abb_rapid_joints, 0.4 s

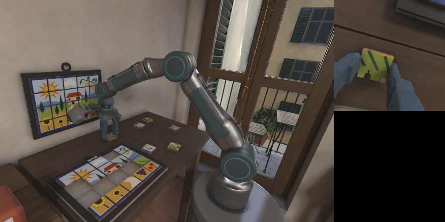R joints -7 36 84 3 59 10, 647 87 877, 1 4 -100, 7 100 4, 54. Torso joints 46. Base. Camera 27 610 1332, 44 -83 -35, -86 -50 10
MoveAbsJ [-7.0,36.0,83.6,2.7,59.4,9.7], vmax, fine, tool0;
g_MoveTo 54.2;
Set_torso [46.2];
Set_base [0.0,0.0,0.0];

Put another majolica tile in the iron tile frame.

MoveAbsJ [-7.5,33.5,82.8,2.4,62.6,10.2], vmax, fine, tool0;
g_MoveTo 49.2;
Set_base [0.2,0.1,0.0];
